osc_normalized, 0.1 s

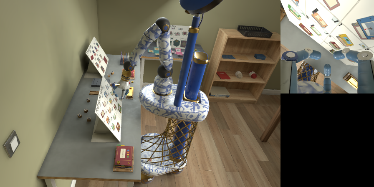R 346 196 192, 20 18 -96, 38 -92 -9, 32, tips 0 -24 132, 21 12 132, -21 12 133. Base. Camera 67 1292 1060, 10 -80 -59, -98 -17 7

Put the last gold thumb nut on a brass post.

[0.036, -0.141, 0.006, -0.045, 0.003, -0.012, 0.54, 0.000, 0.000, 0.000, 0.000, 0.000, 0.000, 0.000, 0.000, 0.000, 0.000, 0.000, 0.000]
